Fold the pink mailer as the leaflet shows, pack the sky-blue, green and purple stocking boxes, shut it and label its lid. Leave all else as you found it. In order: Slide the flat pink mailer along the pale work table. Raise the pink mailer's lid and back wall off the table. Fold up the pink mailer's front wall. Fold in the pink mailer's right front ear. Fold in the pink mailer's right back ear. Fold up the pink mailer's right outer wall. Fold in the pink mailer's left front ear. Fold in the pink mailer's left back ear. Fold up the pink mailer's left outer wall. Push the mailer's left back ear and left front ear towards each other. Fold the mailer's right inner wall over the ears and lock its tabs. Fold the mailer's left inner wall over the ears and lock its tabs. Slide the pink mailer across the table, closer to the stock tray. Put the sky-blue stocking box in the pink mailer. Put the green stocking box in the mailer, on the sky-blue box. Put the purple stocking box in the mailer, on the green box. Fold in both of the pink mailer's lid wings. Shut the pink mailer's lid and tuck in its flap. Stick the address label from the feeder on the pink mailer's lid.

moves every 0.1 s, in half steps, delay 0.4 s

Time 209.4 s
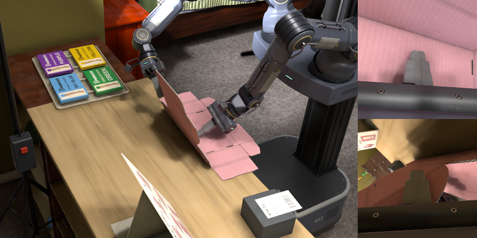C537 R488762621527555421531573561000e519700723 L525787603429570493456464582000e588673586

R438520561497510514500
R443510580499506506500
R467502557
R491500520
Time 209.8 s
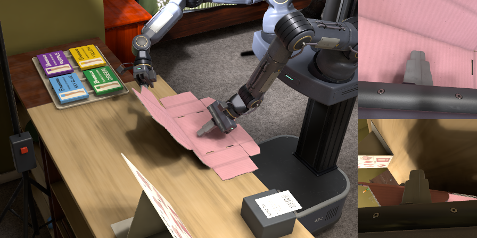C537 R474769620507553416522582553000e519707723 L525787603429570493456464582000e588673586

hold
hold
R540504514501502503500 L506510501509504489500
R582510530502506505500e512482588 L506512501518508480500
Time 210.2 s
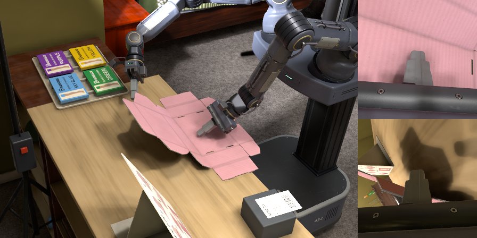C537 R466770631503553415521583552000e519709728 L525787603429570493456464582000e588673586

R603514542502508505500e521480601 L506512501524510474500
R605512541502508505500 L506512501524510474500
R603512538502508505500 L508512502522510473500
R605514539502508505500 L508512502521510475500
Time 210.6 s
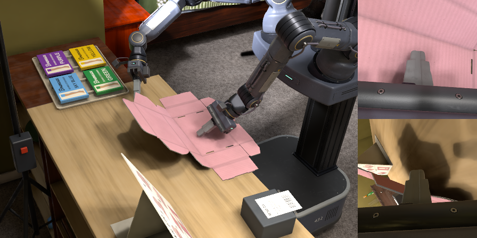C537 R477772635500554416520583552000e520706737 L525787603434575501456461581000e590672584

R606514540502506504500 L508512502523510476500
R605514539502506504500 L508512502523508476500
R603514538500508504500 L508512502521508475500
R602514539500508504500 L508512502520508477500
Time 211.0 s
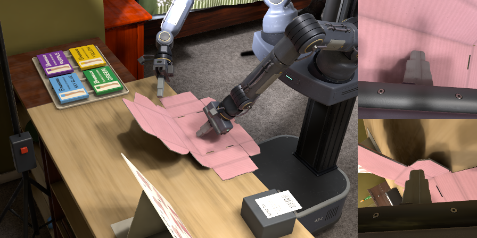C537 R495775643493554416520583552000e525702754 L525787603447583516455456578000e595672579

R604514540502506505500 L506510501513506485500
R603514538502506504500 L506510501
R603516538502508504500
R604518536502508505500
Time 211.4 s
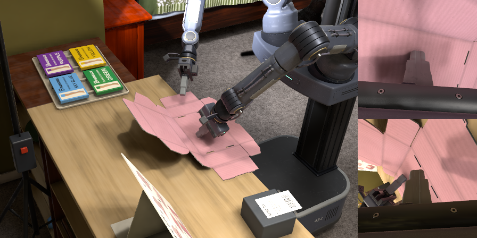C537 R517778652486554417521583551000e531703765 L525788603462587532451451573000e596676575

R599526524502506505500
R587534508501506503500
R557528498
hold
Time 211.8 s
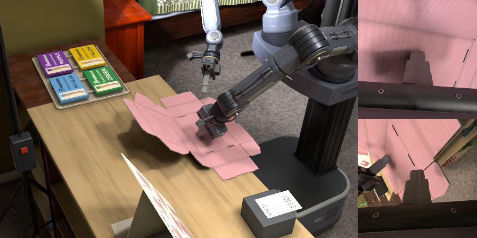C537 R538781660479555419520583551000e538710774 L525788603464587535451451572000e596677574

hold
R500500500
hold
hold
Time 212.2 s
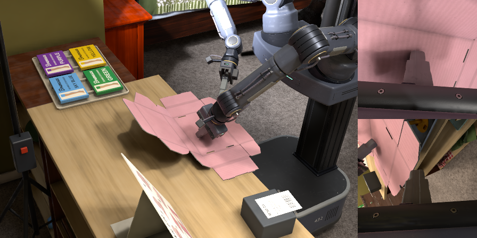C537 R550786661477555420521584551000e541721775 L525788603464587535451451572000e596677574

hold
hold
R500500500
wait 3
R510528474
R520556449501500503500
R523562430
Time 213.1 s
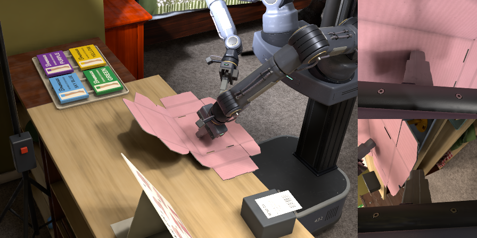C537 R550787661477555420521583551000e541721775 L525788603464587535451451572000e596677574

R522546429
R518528423
R514510423
R513500425
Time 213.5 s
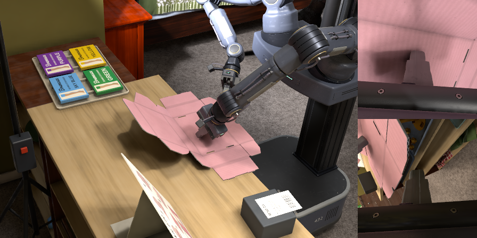C537 R553797650476555420520584551000e539733766 L525788603464587535451451572000e596677574

R512492431
R510476455
R507460479
R499450493501500498500
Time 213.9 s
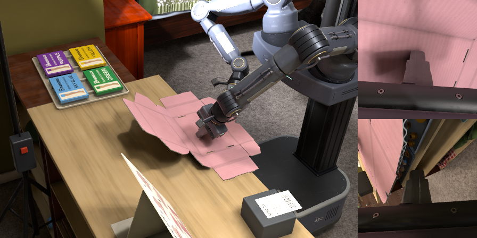C537 R556799636476555420520583551000e534742748 L525788603464587535451451572000e596677574

R497448494
R491448492e480462491
R485450489e481460494
R477454487500498500500e480454491
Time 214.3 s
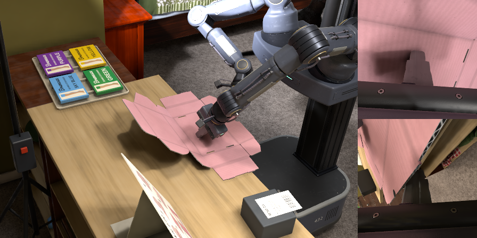C537 R557793630477556420521583552000e530740740 L525788603464587535451451572000e596677574

R471458486501498498500
R466466483505498496500
R462472481507498495500
R458480481511496493500
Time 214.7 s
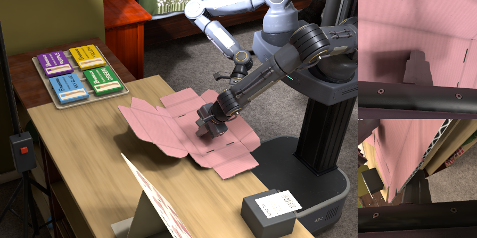C537 R554783628478556421521582552000e526731738 L525787603464586535451450572000e597677574

R453488478516496488500
R453498478520496486500
R461502480517496487500
R490496497500500500500
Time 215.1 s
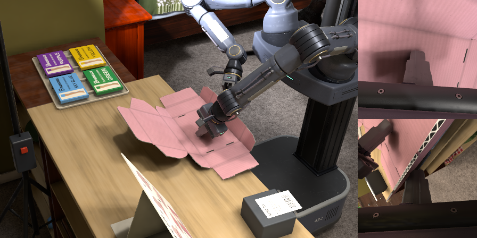C537 R547779625483563425525577559000e521717733 L525787603463586535451450572000e597677574

R523490513482506515500
R546500528475508520500
R546512536478506518500e533630567
R534524554489504515500
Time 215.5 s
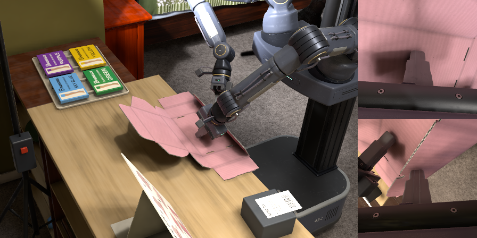C537 R543778622487568428527572564000e519701726 L525788603464586535451451572000e596677574

R515528571500502512500
R491526589511500513500
R473524604520498514500
R463520610522496515500
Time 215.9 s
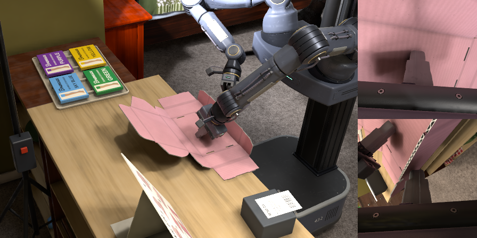C537 R550781630478558421521581554000e524725740 L525788603464587534451451572000e596677574

R463516601520496514500e519432568
R477510565513498510500e515460543
Re505488512
hold
